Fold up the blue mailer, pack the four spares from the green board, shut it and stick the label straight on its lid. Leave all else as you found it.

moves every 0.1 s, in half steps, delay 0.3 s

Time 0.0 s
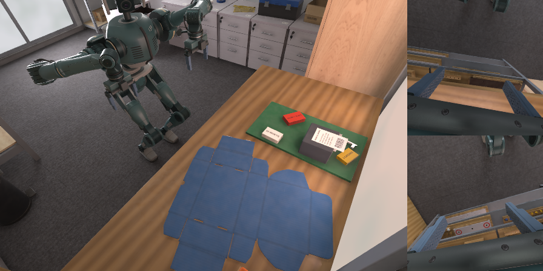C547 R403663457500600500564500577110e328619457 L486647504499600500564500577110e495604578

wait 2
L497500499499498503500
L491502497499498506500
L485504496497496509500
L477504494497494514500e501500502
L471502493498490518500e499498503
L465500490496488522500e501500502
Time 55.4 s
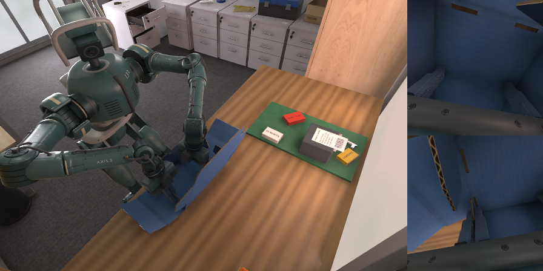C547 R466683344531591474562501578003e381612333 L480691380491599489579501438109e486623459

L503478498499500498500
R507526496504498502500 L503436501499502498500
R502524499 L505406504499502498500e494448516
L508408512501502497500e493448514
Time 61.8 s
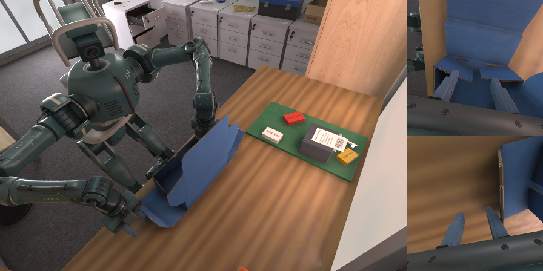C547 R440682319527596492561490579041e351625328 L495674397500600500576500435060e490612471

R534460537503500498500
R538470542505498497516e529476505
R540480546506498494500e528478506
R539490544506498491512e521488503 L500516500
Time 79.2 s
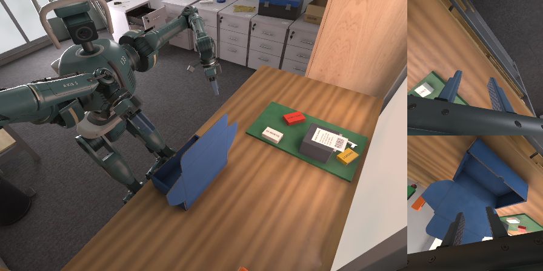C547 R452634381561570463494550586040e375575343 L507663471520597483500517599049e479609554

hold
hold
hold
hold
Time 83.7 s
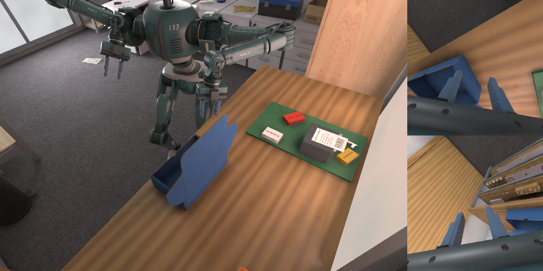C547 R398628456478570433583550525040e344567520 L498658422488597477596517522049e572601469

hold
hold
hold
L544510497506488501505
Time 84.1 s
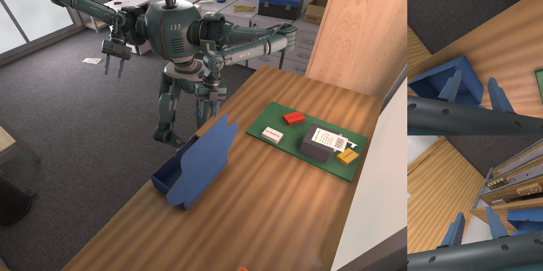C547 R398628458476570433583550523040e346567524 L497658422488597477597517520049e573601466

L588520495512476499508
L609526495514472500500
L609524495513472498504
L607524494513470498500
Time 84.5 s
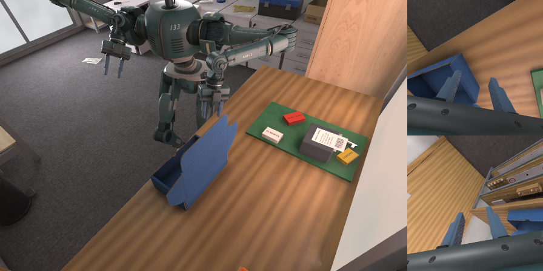C547 R398628457476570433583550523040e346567524 L503659421489597479595517526057e574603468

L607524494513470498505
L607524494511472498500
L607524494511472495503e511532538
L605524495511470495500e506528527
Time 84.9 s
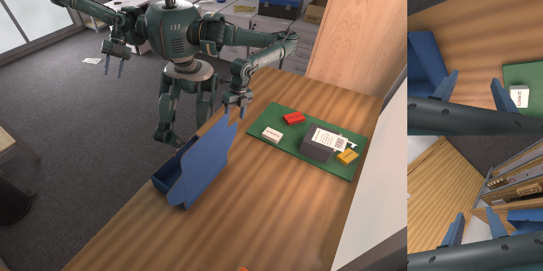C547 R398628458476570433583550523040e346567524 L527664421492599487587513547065e582614481

L604524494511470495504
L607524494511472495500
L599522494511474495500
L563514497507482496500
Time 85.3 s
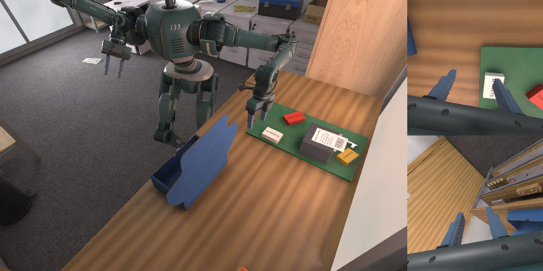C547 R398628458476570433583550523040e346567524 L549669420497600494575506566073e585621489

hold
hold
hold
hold
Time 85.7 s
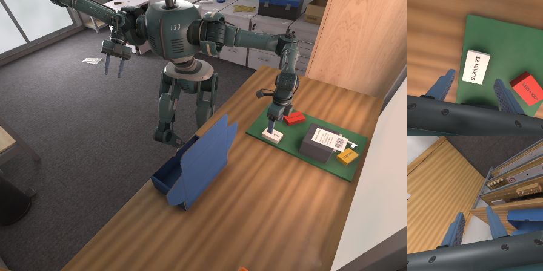C547 R398628457476570433583550523040e346567524 L566673419500600500564500577073e585622492

hold
hold
L500498500
hold
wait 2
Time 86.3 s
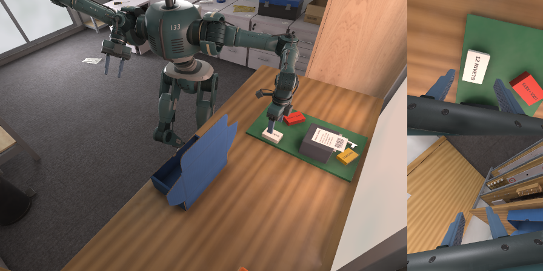C547 R398628458476570433583550523040e346567524 L566673419500600500564500577073e585622492

L501524502
L499548503
L499556503
L500552500
L500542500
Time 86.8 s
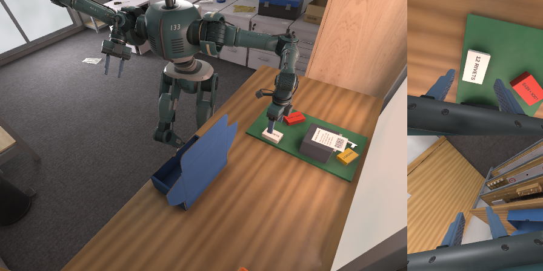C547 R398628458476570433583550523040e346567524 L566675419500600500564500577073e585622492

L500530500e501488497
L500516500
hold
hold
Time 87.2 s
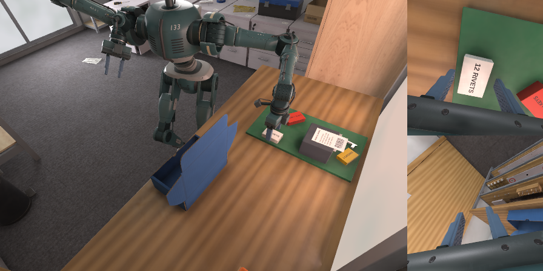C547 R398628458476570433583550523040e346567524 L566686419500600500564500577073e585621491

L500500500500502500497
hold
L500500500500500500497
hold
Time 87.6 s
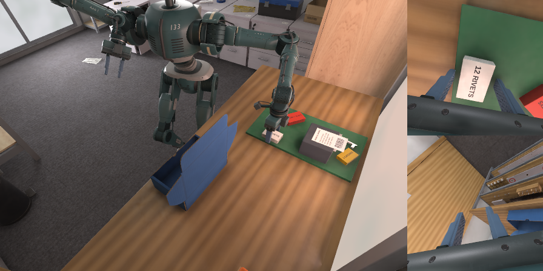C547 R398628458476570433583550523040e346567524 L566688419500600500564500577073e585620491

L500500500500500500497
hold
L500500500500500500497
hold
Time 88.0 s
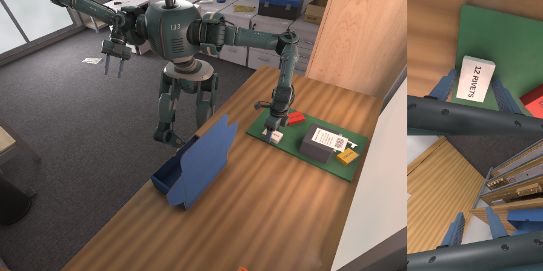C547 R398628458476570433583550523040e346567524 L566688419500600500564500577067e585620491

L500500500500500500497
hold
L500500500500500500497
hold
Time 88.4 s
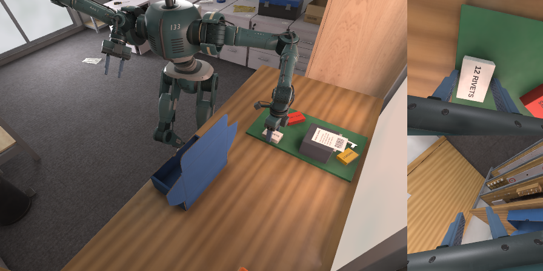C547 R398628458476570433583550523040e346567524 L566688419500600500564500577061e585620491

L500500500500500500497
hold
L500500500500500500497
hold
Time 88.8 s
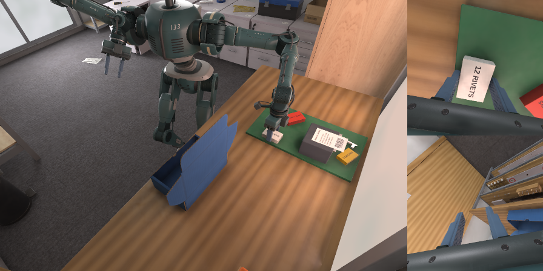C547 R398628458476570433583550523040e346567524 L566688419500600500564500577055e585620491

L500500500500500500497
hold
L500500500500500500497
hold
L500500500500500500497
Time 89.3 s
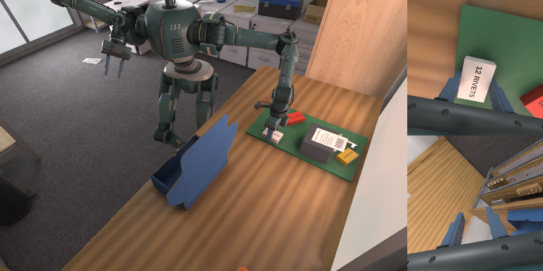C547 R398628458476570433583550523040e346567524 L566688419500600500564500577049e585620491

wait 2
L498464501
L491430501
L467428505
L443442509500498500500
L418456511
L403464514500498500500
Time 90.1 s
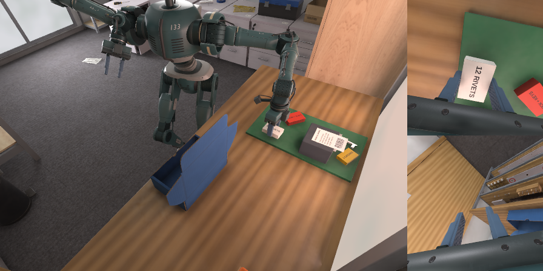C547 R398628458476570433583550523040e346567524 L564679420500600500564500577049e585620492

L397468515501498502500
L396468514501498502500
L397470511
L400474504500498500500
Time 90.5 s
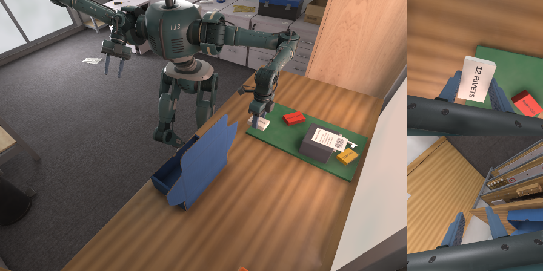C547 R398628458476570433583550523040e346567524 L547669422501600500563500577049e584618488

L404478489
L408484470501498502500e452452424
L415490448
L421496432
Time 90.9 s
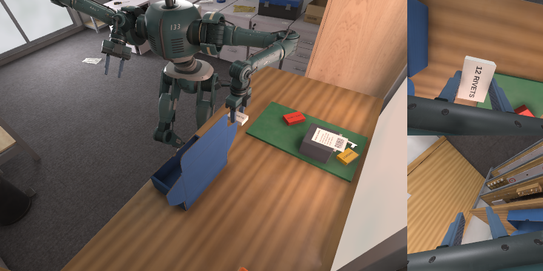C547 R398628458476570433583550523040e346567524 L525663423501600500562500578049e580612477

L424504418
L427506404
L428508399e406484430
L429508401e398490436
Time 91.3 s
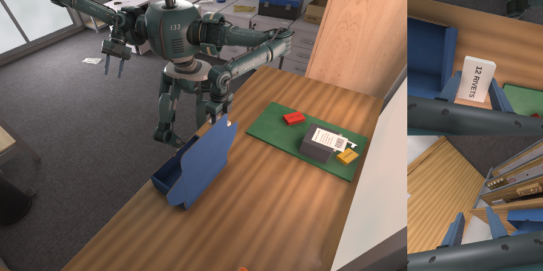C547 R398628458476570433583550523040e346567524 L507662411501600500561499579049e568602460

L431508399498500501500e393500444
L433512403e388512450
L446528423
L465548447
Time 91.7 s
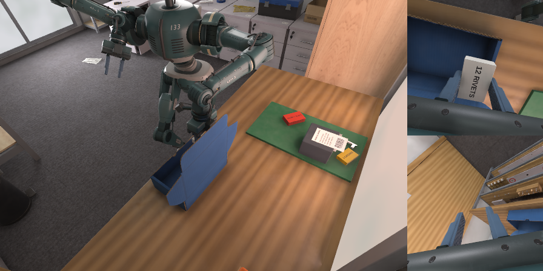C547 R398628458476570433583550523040e346567524 L493663393501600501561499579049e547598444

L486566471
L497580488
L502582496
L504574499
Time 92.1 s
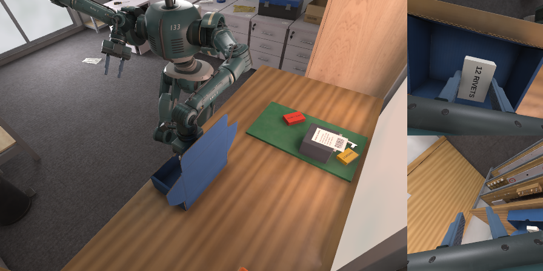C547 R398628458476570433583550523040e346567524 L480671376500600500561500579049e526603435

L503552501e494520499
L502534499500500500510
L500516500
hold
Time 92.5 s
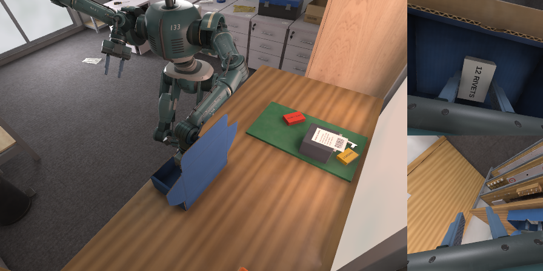C547 R398628457476570433583550523040e346567524 L480686375500600500561500579049e523612434

hold
hold
hold
L500458500500500500503
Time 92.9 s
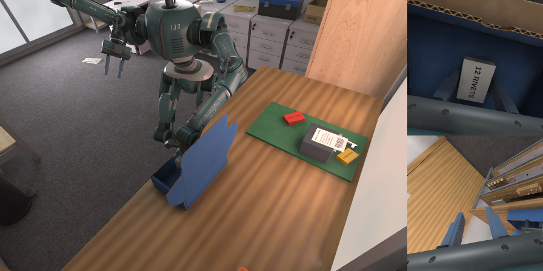C547 R398628458476570433583550523040e346567524 L481690375500600500561500579059e522614434

L500414500
L501396502
L506406508500502500500e517450508
L522428529500512500500
L542454556499524503500
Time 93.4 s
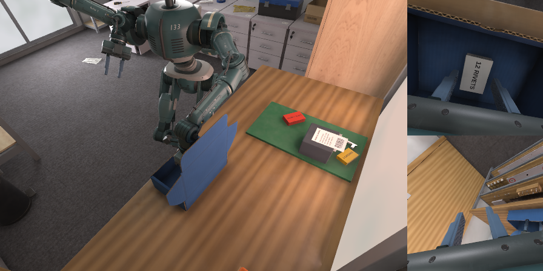C547 R398628457476570433583550523040e346567524 L480681375500600500561500579062e524609434

L559476578498534504500
L566488588498538504500
L567492594499540503500e607500561
L567492594499540503504e600504568
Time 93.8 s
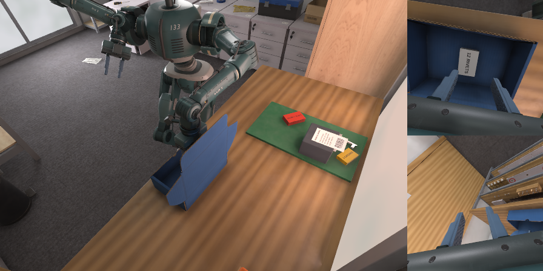C547 R398628458476570433583550523040e346567524 L485665381499600499568501573062e535601438

L569492596497540502500
L569494593497542502500
L573496588497542502500
L579496582497544502500
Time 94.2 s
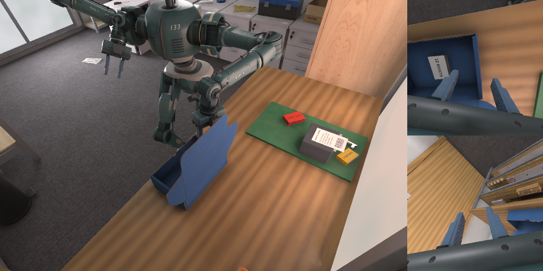C547 R398628457476570433583550523040e346567524 L499663401496600498586505551065e558600451

L586498575497546502500
L595502567497548502505
L603506554494550502500e543562615
L610508547493554500500e527566609
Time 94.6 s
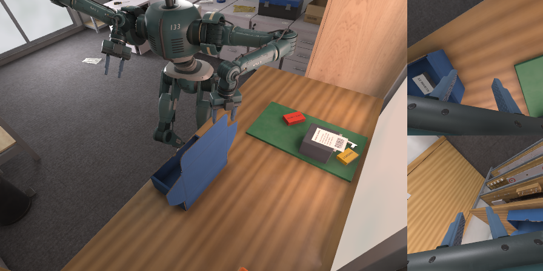C547 R398628458476570433583550523040e346567524 L512661418493600496596508526066e577608470

L614508542493554500500e516564607
L615510539491554501500e505554602
L616510541491556501500e499538592
L618510540491556501505e497518586
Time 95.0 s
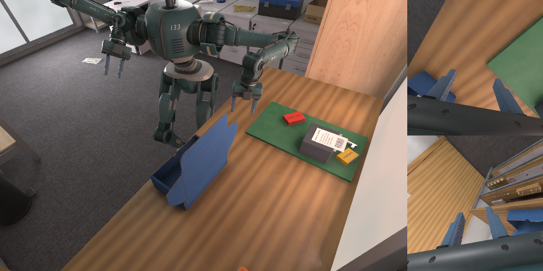C547 R398628458476570433583550523040e346567524 L536662433488599495598511484071e586622495

L618510540490554499500e497494574
L618510540489554498500e495490565
L618510540487554499500e495482554
L618508540488554501500e496480541
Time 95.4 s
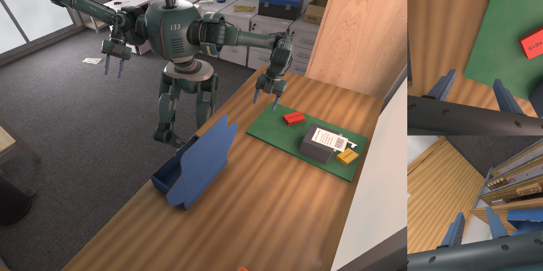C547 R398628458476570433583550523040e346567524 L557663440484599494586511450071e586630515

L618508540487554499500e496490527
L606510537487550499500
L566506523492532498500
L524502508
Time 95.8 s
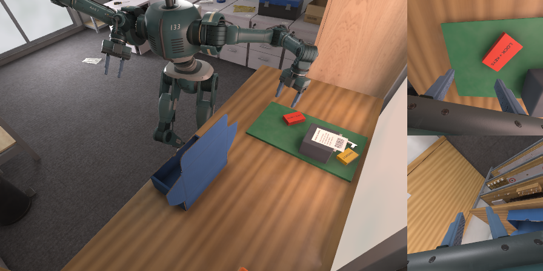C547 R398628458476570433583550523040e346567524 L584665450479597493555505417076e585627527

hold
hold
hold
B503505494
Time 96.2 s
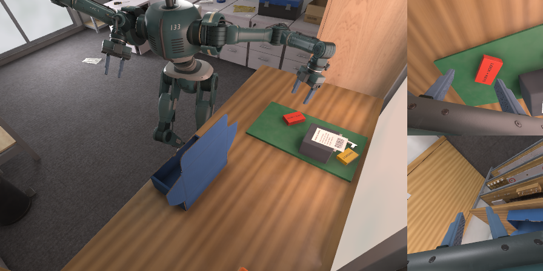C547 R398628458476570433583550523040e346567524 L599666456477597491533500406076e584627529

B507511485
B509515479
B508512484
hold
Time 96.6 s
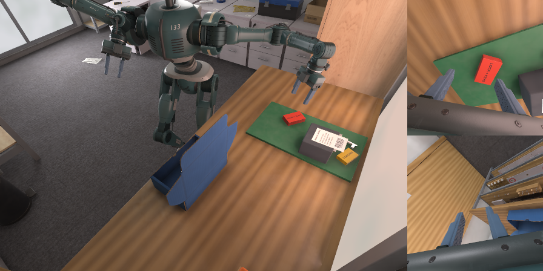C547 R398628458476570433584550522040e346567524 L599666454477597492533500405076e585627528

hold
hold
hold
hold
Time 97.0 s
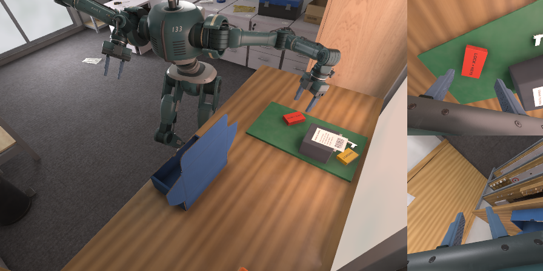C547 R398628455473570434584550519040e349567524 L598667443477597493528500404076e588627518

hold
L496530501
L492562498
L489576498
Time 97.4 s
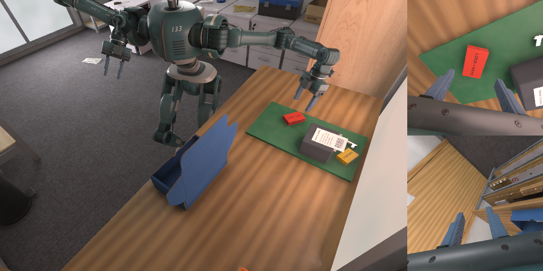C547 R398628456473570434584550519040e349567525 L598667444477597493529500404076e587627518

L486572497
L488560496e496520501
L491546497
L494526499
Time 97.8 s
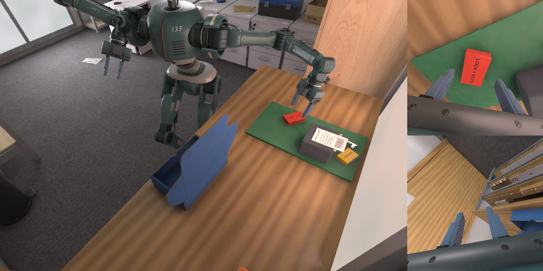C547 R398628456473570434584550519040e349567525 L597677444477597493529500404076e587628519

hold
hold
L500498500500500500497
hold
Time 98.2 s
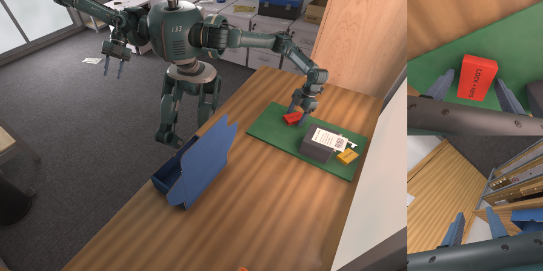C547 R398628456473570434584550519040e349567525 L595687443477597493529500404076e586631519

L500500500500500500497
L500500500500500500497
hold
L500500500500500500497
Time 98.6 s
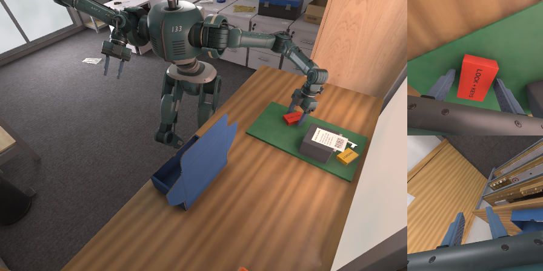C547 R398628456473570434584550519040e349567525 L595687443477597493529500404072e586631519

hold
L500500500500500500497
hold
L500500500500500500497
